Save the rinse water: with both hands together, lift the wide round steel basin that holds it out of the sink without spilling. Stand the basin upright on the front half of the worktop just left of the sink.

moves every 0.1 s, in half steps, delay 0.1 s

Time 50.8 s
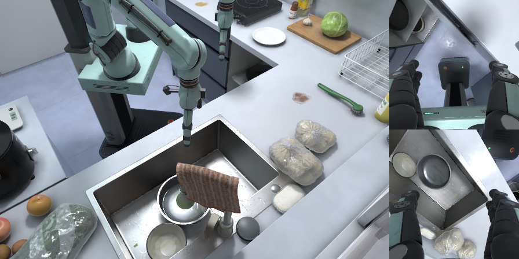C550 R488675408500600500517500599152t500408677i515590678m485590678e420566450 L527676529500600500483500401152t500592677i515409678m485409678e472568588

hold
R500504500 L500504500
R500514500e500514500 L500514500e500514500
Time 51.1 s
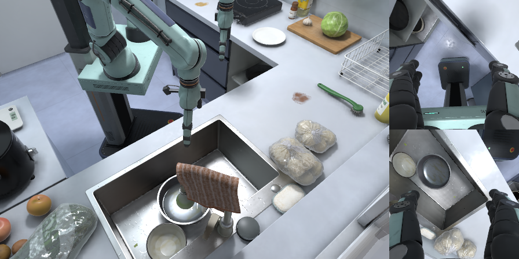C550 R488676408500600500517500599152t500408677i515590678m485590678e420566450 L526677529500600500483500401152t500592677i515409678m485409678e472568588

R500528500e500530500 L500528500e500530500
R500542500e500542500 L500542500e500542500
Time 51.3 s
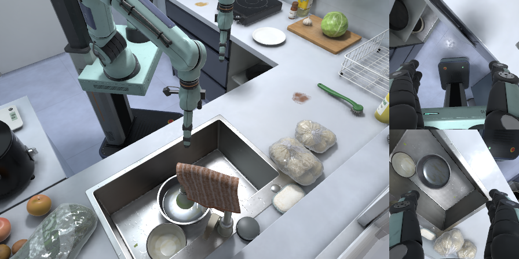C550 R488679408500600500517500599152t500408677i515590678m485590678e420569450 L526680529500600500483500401152t500592677i515409678m485409678e472571588

R500550500e502544499 L500550500e502544499
R500552500e503544498 L499552503e502544499
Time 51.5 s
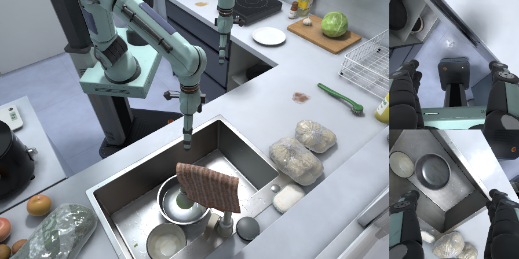C550 R488684408500600500517500599152t500408677i515590678m485590678e420574450 L526685529500600500483500401152t500592677i515409678m485409678e473576588

R500546500e500542500 L501546502e500542500
R498540501e498542501 L500540500e500542500
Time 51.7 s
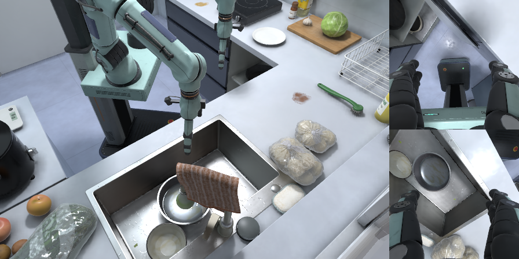C550 R488689408500600500517500599152t500408677i515590678m485590678e421578449 L527690529500600500483500401152t500592677i515409678m485409678e473581588

R498542501e498542501 L500542500e500542500
R500542500e500542500 L500542500e500542500
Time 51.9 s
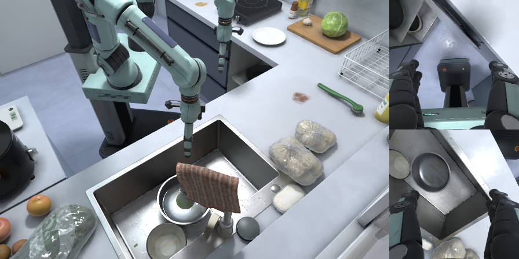C550 R488694408500600500517500599152t500408677i515590678m485590678e421583449 L526695529500600500483500401152t500592677i515409678m485409678e473585588

R501540502e500542500 L500540500e500542500
R501540502e498542501 L500540500e498542501
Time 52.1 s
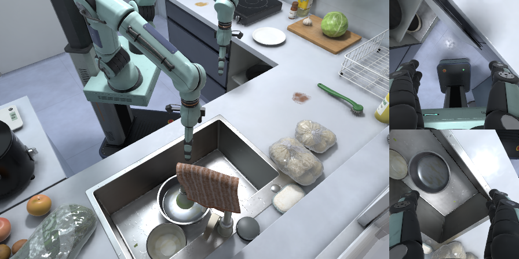C550 R488698408500600500517500599152t500408677i515590678m485590678e421587449 L526699529500600500483500401152t500592677i515409678m485409678e473590588

R500540500e500542500 L500540500e500542500
R500542500e500542500 L500540500e500542500
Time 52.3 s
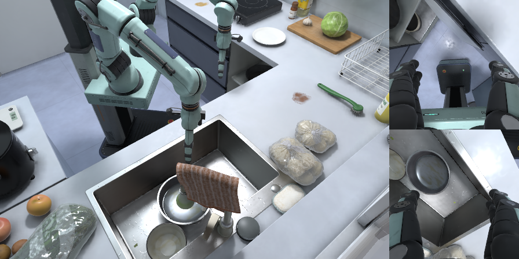C550 R488703408500600500517500599152t500408677i515590678m485590678e421592449 L526703529500600500483500401152t500592677i515409678m485409678e473594588

R500538500e498540501 L500538500e498540501
R498528501e495538503 L500528500e496538505
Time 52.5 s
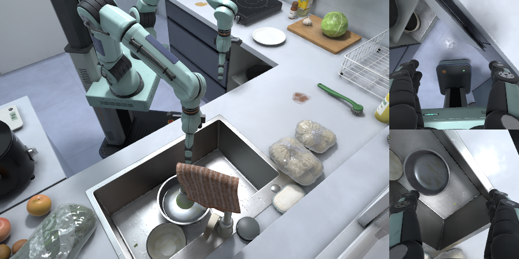C550 R488707408500600500517500599152t500408677i515590678m485590678e421596449 L526708529500600500483500401152t500592677i515409678m485409678e473598588

Re495522503 L500512500e498522504
R500502500
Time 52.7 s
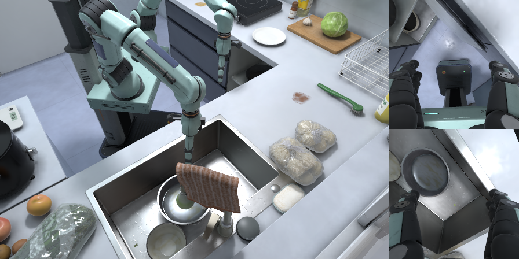C550 R488708408500600500517500599152t500408677i515590678m485590678e420599450 L527709529500600500483500401152t500592677i515409678m485409678e472601588

hold
hold
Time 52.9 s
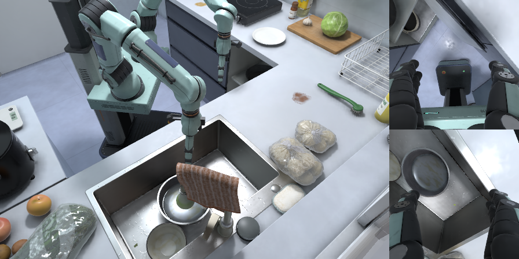C550 R488708408500600500517500599152t500408677i515590678m485590678e420599450 L527709529500600500483500401152t500592677i515409678m485409678e472601588

hold
hold
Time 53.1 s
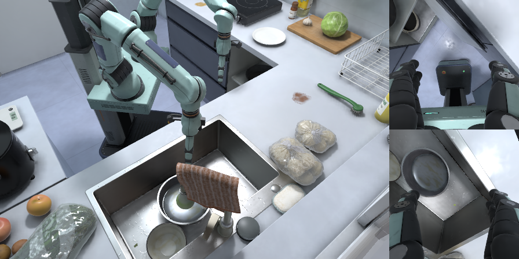C550 R488708408500600500517500599152t500408677i515590678m485590678e420599450 L526709529500600500483500401152t500592677i515409678m485409678e472601588

R497500495t500503500i500498500m500498500 L499500491t500497500i500503500m500503500
R493500490500502500500t500506500i500494500m500494500 L496500479499502498500t500494500i500506500m500506500
R488500482500504500500t500509500i500491500m500491500 L493498459498506497500t500491500i500509500m500509500
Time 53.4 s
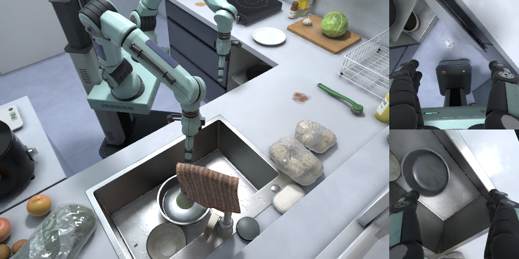C550 R487708408500600500517500599152t500410677i515589678m485589678e420599450 L526709528500600500483500401152t500590677i515411678m485411678e472601587

R484500475500506500500t500510500i500490500m500490500 L491496442495510496500t500490500i500510500m500510500
R477502465502510499500t500510500i500490500m500490500 L488494422494512494500t500490500i500511500m500511500
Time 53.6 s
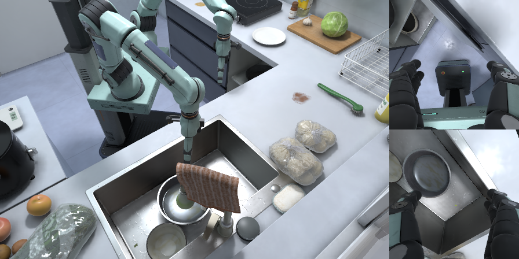C550 R486708406500600500519500598144t500416677i515582679m485582679e419599449 L526709523501600499480499402144t500584677i515417678m485417678e472602584

R473502458502514499500t500508500i500489500m500489500 L483494408493516493500t500492500i500511500m500511500
R467504450502518499500t500506499i500490499m500490499 L482494399492520491500t500494500i500511500m500511500
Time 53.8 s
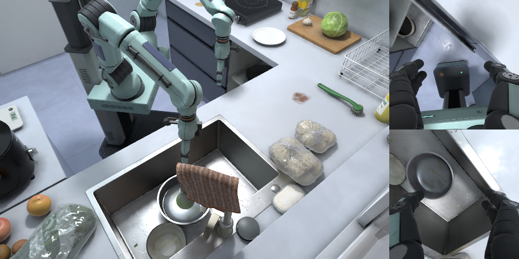C550 R484709402501600501523499597131t500422677i515576679m485576679e419600448 L524708514503600497476498403131t500578677i515424678m485424678e472604579

R463506443502522499500t500505499i500490499m500490499 L484494398491522489500t500494500i500511500m500511500
R460508438502524499500t500506500i500490500m500490500 L484494398488524489500t500494500i500511500m500511500
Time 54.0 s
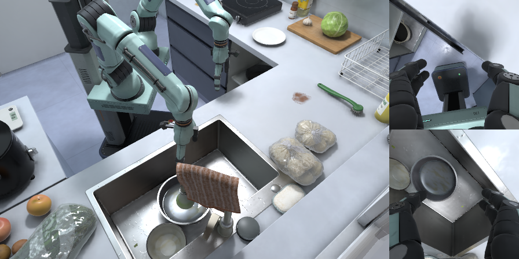C550 R480709396501600501530498595120t500426677i515569678m485569678e419601447 L522708503506600494468496405121t500574677i515431678m485431678e471605574

R459510436502526499500t500507500i500489500m500489500 L484496398487526487500t500493500i500511500m500511500
R458514439502528499500t500508500i500488500m500488500 L484496398487526487500t500492500i500511500m500511500
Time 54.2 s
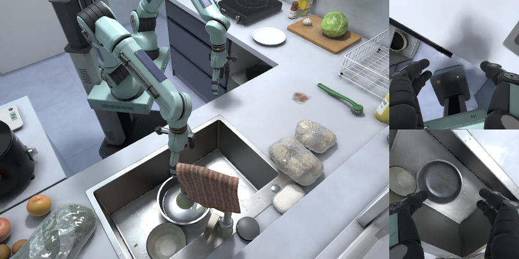C550 R476710389502600502538497592112t500429677i515564678m485564678e419602445 L521707492509599489459494409110t500570677i515438678m485438678e470607570

R461518440502530499500t500509500i500488500m500488500 L484498398487528487500t500492500i500511500m500511500
R461522440502530499500t500509500i500488500m500488500 L484498398487528487500t500491500i500511500m500511500
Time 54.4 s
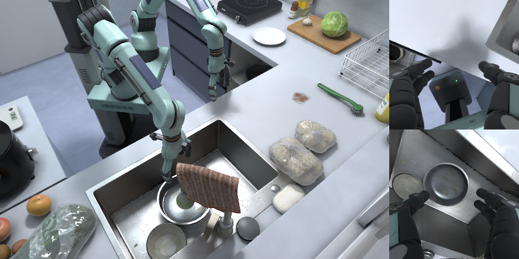C550 R471712383502600503548496588099t500434677i515556678m485556678e419604442 L519707481513598484450492414099t500566677i515444678m485444678e470610565

R463528443502530499500t500509500i500489500m500489500 L485500400487526487500t500491500i500512500m500512500
R464536445502530499500t500509500i500488500m500488500 L484502398485526488500t500491500i500512500m500512500e506532461
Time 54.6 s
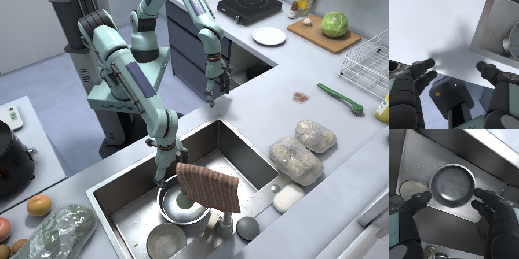C550 R467714376503600504557495582087t500440677i515549678m485549678e420606439 L518707470515596478441491419088t500560677i515451678m485451678e469612560

R466542448502528499500t500509500i500488500m500488500 L486506397485526488500t500491500i500512500m500512500e507536460
R471548455499526498500t500509500i500495500m500495500 L490510399487526487500t500491500i500505500m500505500e506542453
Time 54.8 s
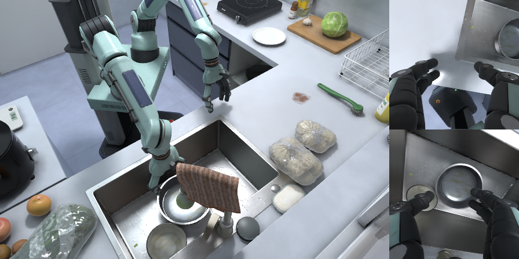C550 R464718371504600504566494575075t500445677i515543678m485543678e421610435 L516707459517595472434490426075t500555677i515458678m485458678e470617555

R474556460499524498500t500510500i500495500m500495500 L487512399488524489500t500490500i500505500m500505500
R478560466502522499500t500511500i500497500m500497500 L488518401489520490500t500490500
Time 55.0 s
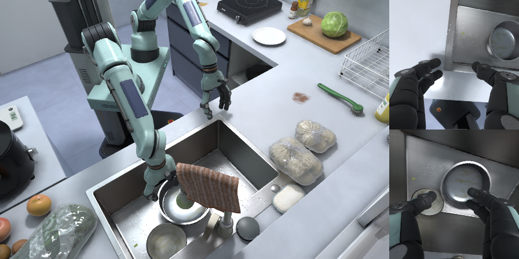C550 R461724366505600504573494568065t500451677i515538678m485538678e422613432 L515708448518593467426490433066t500550677i515462678m485462678e470622549

R485564474502518499500t500511500 L491526401489518490500t500489500
R491562482500512500500t500506499i500494499m500494499 L493540404492516491500t500493499i500507499m500507499
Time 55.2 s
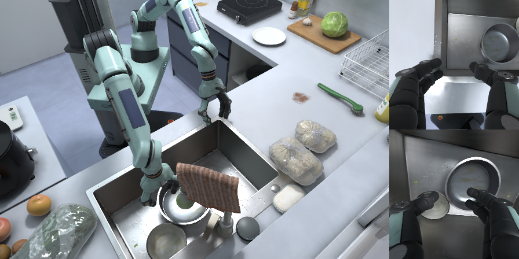C550 R458730362505600505578493562057t500457677i515537678m485537678e423617428 L513710438518591463422490439058t500543677i515463678m485463678e470628543

R493556490t500501500i500499500m500499500 L496550412494512494500t500499500i500501500m500501500
R497550495499502498500t500502500 L499560429t500498500
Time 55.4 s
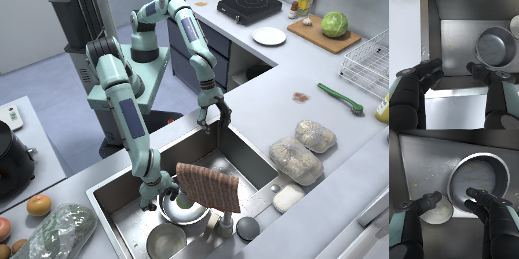C550 R457737361505600505580493559050t500462676i515534678m485534678e424620426 L513714428518590460418491443050t500538677i515466678m485466678e469638536

R498544497 L503562446496502498500
R499534498 L504558466
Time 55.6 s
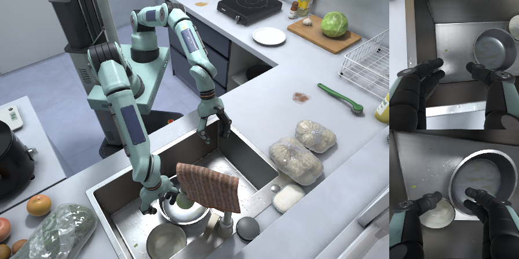C550 R457742360506600505580493559050t500462676i515534678m485534678e425622424 L512721420518589459417491445051t500539677i515466678m485466678e469647530

R500526500i500501500m500501500 L506550480
R501518502 L505536490
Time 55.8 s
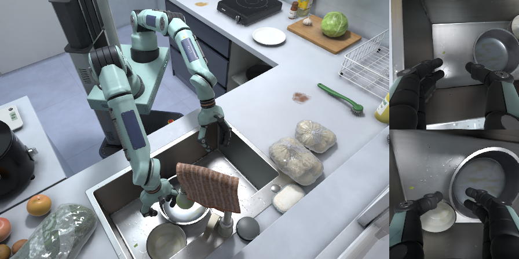C550 R457745360506600504580492559049t500463676i515535678m485535678e425624423 L513727417519589458417491445050t500537677i515465678m485465678e468652528

R500512500 L504524495
R500504500 L503510498
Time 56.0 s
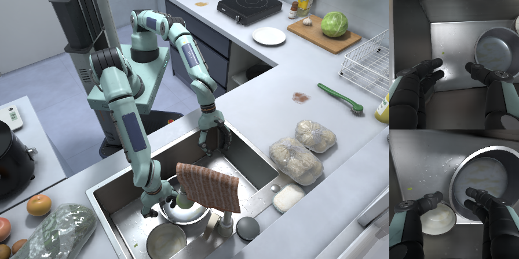C550 R457747360506600504580493559050t500463676i515535678m485535678e425625422 L513730416519589458417491445050t500537677i515465678m485465678e469654527

hold
hold
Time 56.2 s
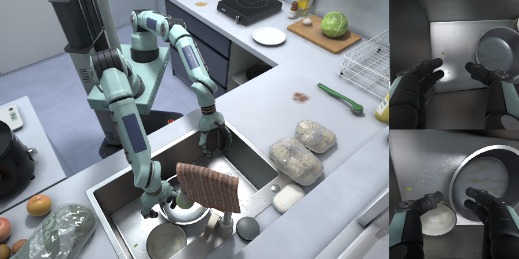C550 R457748360506600504580493559050t500463676i515535678m485535678e425625422 L514731416519589458417491445050t500537677i515465678m485465678e469655527

hold
R500508500t500503500i500497500m500497500 L500504500
R500518500t500505500i500495500m500495500 L502508499
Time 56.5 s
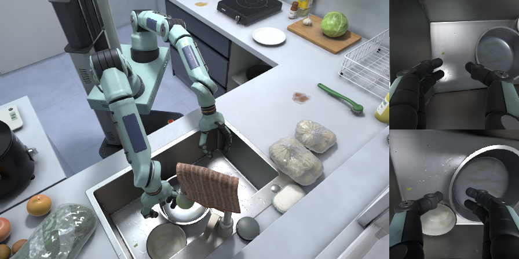C550 R457748360506600504580493559050t500463676i515535678m485535678e425625422 L514731416519589458417491445050t500537677i515465678m485465678e469655527

R502532499500498500500 L502516496
R501544497t500505500i500495500m500495500 L504522495501498502500
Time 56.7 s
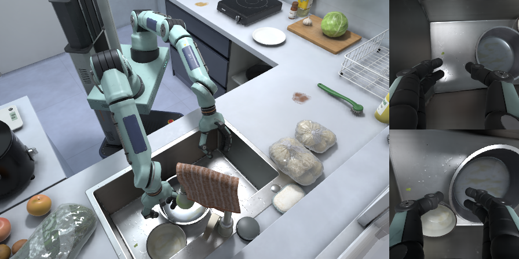C550 R457750360506600504580493559043t500466676i515532678m485532678e426627421 L514732416519589458417491445050t500537677i515465678m485465678e469656527

R501546497500498500500t500505500i500495500m500495500 L506532494
R499540498t500505500i500495500m500495500 L507538493500498500500
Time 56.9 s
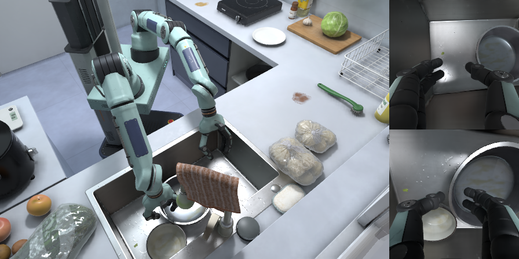C550 R457755360506600505580493560038t500469676i515530678m485530678e427630419 L514735415518589458417491444050t500537677i515465678m485465678e469660525

R500528500t500505500i500495500m500495500 L506536494500498500500
R501518502t500505500i500495500m500495500 L506532494
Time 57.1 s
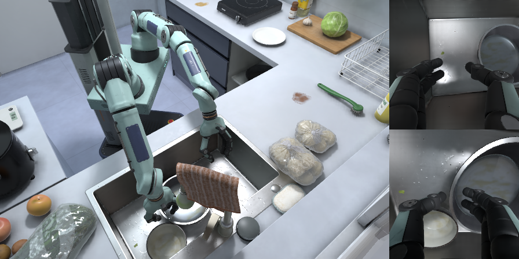C550 R457759359506600505580493560032t500472676i515527678m485527678e427632418 L515739414519589458418491444050t500537677i515465678m485465678e469664524

R501508502t500505500i500495500m500495500 L504528495
Rt500505500i500495500m500495500 L504522495
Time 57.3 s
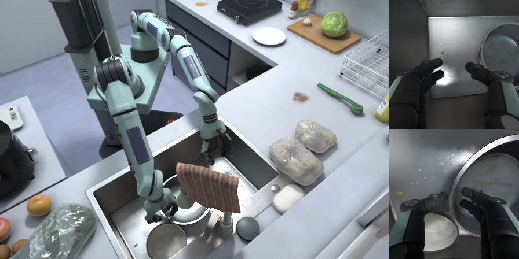C550 R457761359506600505579493560026t500475676i515524678m485524678e428632417 L515743414519589459418491443050t500537677i515465678m485465678e468668523

Rt500505500i500495500m500495500 L504512495
R500500500t500504500i500495500m500495500 L502508499
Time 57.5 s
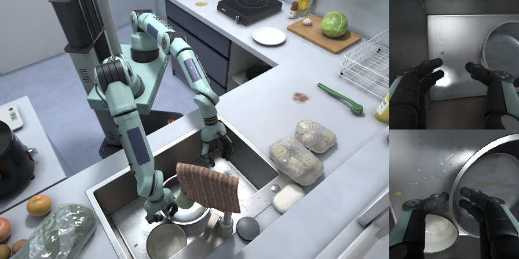C550 R457761360506600504579493560020t500478676i515521678m485521678e427632418 L516745413519589459418491443050t500537677i515465678m485465678e468670523

Rt500504500i500495500m500495500 L502504499
Rt500504500i500495500m500495500
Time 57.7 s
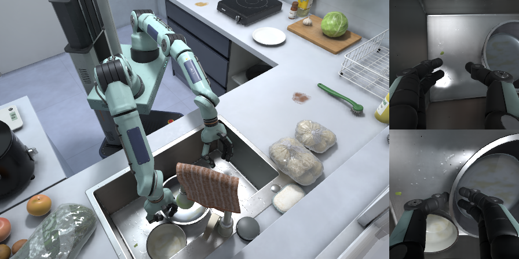C550 R457761359506600504580493560015t500481676i515518678m485518678e428632417 L516745413519589459418491443050t500537677i515465678m485465678e468671523

Rt500504500i500495500m500495500
Rt500504500i500495500m500495500
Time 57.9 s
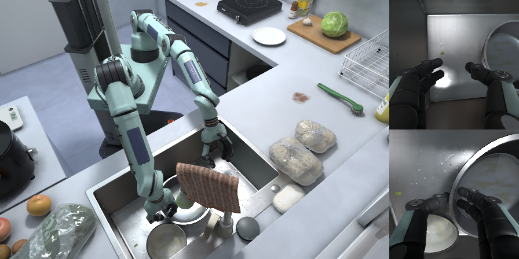C550 R457761359506600504580493560010t500483676i515516678m485516678e428632417 L516746413519589458418491443050t500537677i515465678m485465678e468671523

Rt500504500i500498500m500501500
Rt500504501i500501500m500501500
